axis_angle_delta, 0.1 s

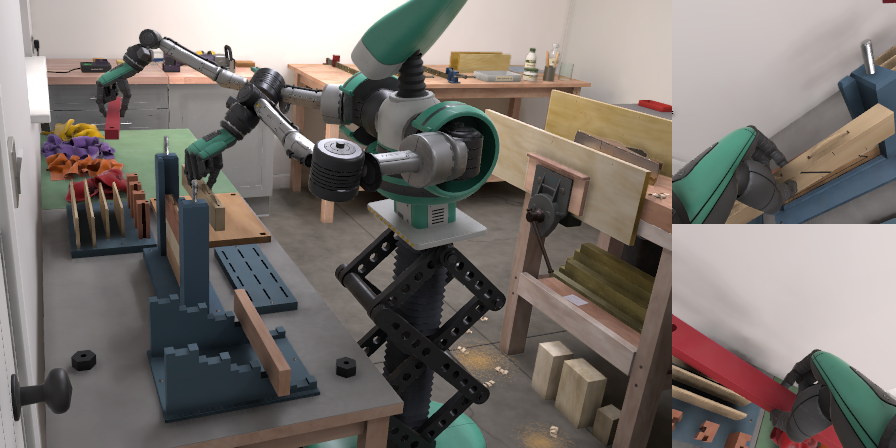R 664 -533 305, 0 1 -100, 99 -12 0, 15, tips 14 26 124, 15 66 125, 7 45 63, -10 43 56, -22 42 51. L 521 -46 246, 6 0 -100, -100 -7 -6, 6, tips 15 -31 124, 16 -59 125, 7 -45 62, -10 -42 56, -22 -41 51. Base. Camera 794 1398 737, -36 -86 -36, -93 36 6

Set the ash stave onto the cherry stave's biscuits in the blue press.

right position: -0.1 0.0 0.1; gripper: 0.0; thumb: 0.5 4.0 -1.8; index: 0.8 -3.8 -1.9; middle: 0.0 0.0 0.0; ring: 0.0 0.0 0.0; little: 0.0 0.0 0.0
left position: 1.4 -0.1 0.1; rotation: -0.42 -0.90 -0.11 0.1; gripper: 0.0; thumb: 0.5 -3.9 -1.9; index: 0.8 3.7 -2.1; middle: 0.0 0.0 0.0; ring: 0.0 0.0 0.0; little: 0.0 0.0 0.0
base: 0.0 0.0 0.0
